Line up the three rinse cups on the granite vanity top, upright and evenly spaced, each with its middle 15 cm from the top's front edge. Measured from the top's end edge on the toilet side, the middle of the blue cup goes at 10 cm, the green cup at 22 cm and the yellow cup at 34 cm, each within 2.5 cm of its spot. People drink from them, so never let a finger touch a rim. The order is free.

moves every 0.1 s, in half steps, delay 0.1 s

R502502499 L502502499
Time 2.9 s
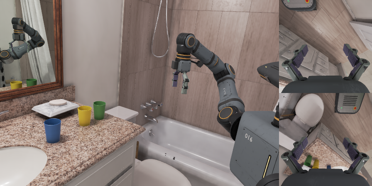C517 R553565492500600500521500402106e616547525 L556608307500600500521500402106e635530304

R502496499 L502496499
R502484499e500484500 L502484499e500484500
R502466499e498466501 L500466500e500464500
R502450501e500448500 L500450500e500448500
R501436502e507430489 L501436502e502440506
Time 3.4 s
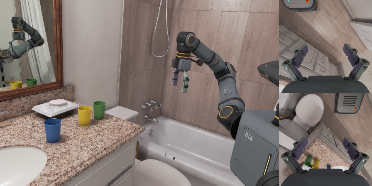C517 R553563492500600500521500402106e616545524 L556606307500600500521500402106e635528304

R500436500e507430489 L502438499e502440506
R502438499e505434494 L502438499e501442504
R502444499e500444500 L502444499e500444500
R502446499e500444500 L501444502e500444500
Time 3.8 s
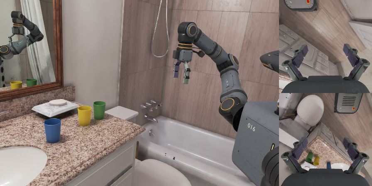C517 R553552492500600500521500402106e617534523 L556596307500600500521500402106e635518305

R502448499e499446502 L501448502e500446500
R502450499e497450505 L502450499e499446498
R502460499e489466514 L502460499e498452492
R500476500e489480514
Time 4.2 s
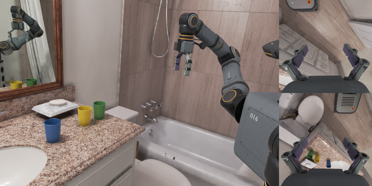C517 R553543492500600500521500402106e617525523 L556587307500600500521500402106e635509305

R501490502
hold
hold
hold
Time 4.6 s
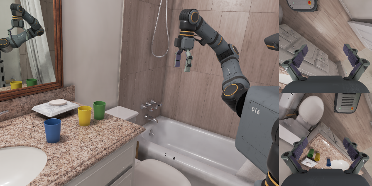C517 R552540492500600500521500402106e615523525 L556584307500600500521500402106e634505304

hold
R496502501501496502500
R487506504501488504500
R473512508502480506500
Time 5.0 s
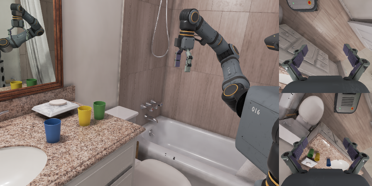C517 R552540492500600500521500402106e615523525 L556584307500600500521500402106e634505304

R460520514503468510500
R445526519504458513500
R432532523507448517500
R418536525510438518500
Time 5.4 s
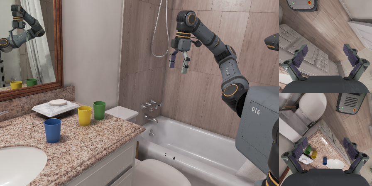C517 R547543494495600501536502407106e612525527 L556584307500600500521500402106e634505304

R408542528515430521500
R398546529518422524500
R390552529522416525500
R383556529528410525500
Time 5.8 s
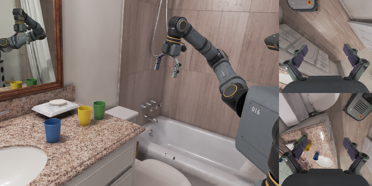C517 R532549498484599503567513427106e604532530 L556584307500600500521500402106e635505304

R381560528535406525500
R378562526539404526500
R380564526544404527500
R382564523549406525500e442592503
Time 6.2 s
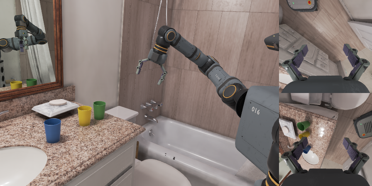C517 R513559502469595507591532473106e595541532 L556584307500600500521500402106e635505304

R387566520553408522500e449592497
R394564517558412520500e458578492
R403564512560416518500e459584489
R411560510559422516500e464582486
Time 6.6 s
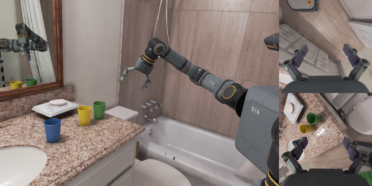C517 R494570506453588511585541532106e586556532 L556584307500600500521500402106e635505304

R421558509558428514500e470576482
R431554506557436510500e476574484
R443550505555444509500e480566481
R451544502550452506500e485558484
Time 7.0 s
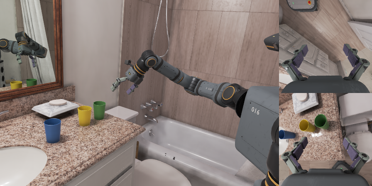C517 R481579508442580516560529575106e580570529 L556584307500600500521500402106e635505304

R461538501543458506500e488546483
R469532501537466504500e492540488
R479524500530474503500
R487516500521484502500
